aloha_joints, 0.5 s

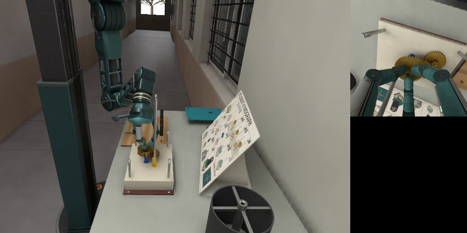R joints 50 -6 139 -34 -99 -133, 216 -256 131, 10 -12 -99, 34 94 -8, 11, tips 0 -14 152, 11 7 151, -13 7 152. Torso joints 649. Base. Camera 201 -945 586, 15 88 -44, 99 -14 6
[0.875, -0.112, 2.433, -0.594, -1.733, -2.327, 0.07, 0.000, -0.014, 0.152, 0.011, 0.007, 0.151, -0.013, 0.007, 0.152, 0.649, 0.000, 0.000, 0.000]

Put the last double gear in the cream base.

[0.863, -0.129, 2.414, -0.604, -1.697, -2.298, 0.00, 0.000, -0.003, 0.147, 0.000, 0.000, 0.145, -0.001, -0.003, 0.144, 0.649, 0.000, 0.000, 0.000]
